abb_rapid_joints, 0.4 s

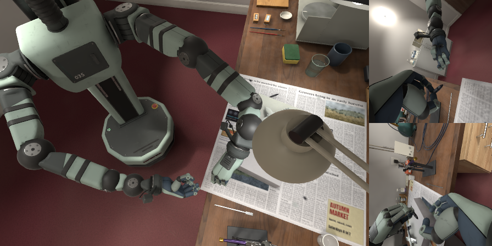R joints 82 7 67 57 -10 -11 55, 644 151 865, 8 96 25, 62 15 -77, 9, tips 15 24 91, 14 55 92, 6 37 63, -8 34 55. L joints 101 22 11 32 -54 -45 -53, 680 220 868, 29 -12 -95, -24 95 -20, 0, tips 15 -30 90, 17 -44 92, 5 -37 55, -8 -36 49. Torso joints 620. Camera 744 114 1522, -41 14 -90, 48 87 -9
T_ROB_R: MoveAbsJ [81.6,7.4,67.4,57.4,-10.2,-11.1,55.2], vmax, fine, tool0;
T_ROB_R: g_MoveTo 8.9;
T_ROB_R: Set_thumb [14.5,24.2,90.5];
T_ROB_R: Set_index [14.5,54.8,91.6];
T_ROB_R: Set_middle [5.5,36.7,62.5];
T_ROB_R: Set_ring [-8.2,33.8,55.5];
T_ROB_L: MoveAbsJ [100.7,22.0,10.5,31.8,-53.9,-44.5,-53.4], vmax, fine, tool0;
T_ROB_L: g_MoveTo 0.0;
T_ROB_L: Set_thumb [14.6,-29.7,90.2];
T_ROB_L: Set_index [16.6,-44.0,91.5];
T_ROB_L: Set_middle [5.4,-36.9,54.7];
T_ROB_L: Set_ring [-8.5,-35.6,48.6];
Set_torso [619.8];

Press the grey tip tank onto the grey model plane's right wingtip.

T_ROB_R: MoveAbsJ [80.2,-2.4,68.4,47.7,-8.4,-8.4,56.0], vmax, fine, tool0;
T_ROB_R: g_MoveTo 8.7;
T_ROB_R: Set_thumb [14.6,24.5,90.2];
T_ROB_R: Set_index [14.9,54.3,91.5];
T_ROB_R: Set_middle [5.5,36.4,62.2];
T_ROB_R: Set_ring [-8.2,33.9,55.2];
T_ROB_L: MoveAbsJ [97.8,24.8,15.1,26.9,-64.0,-49.1,-68.8], vmax, fine, tool0;
T_ROB_L: Set_thumb [15.2,-34.0,88.3];
T_ROB_L: Set_index [17.0,-40.2,89.5];
T_ROB_L: Set_middle [5.4,-36.9,55.2];
T_ROB_L: Set_ring [-8.4,-35.2,48.9];
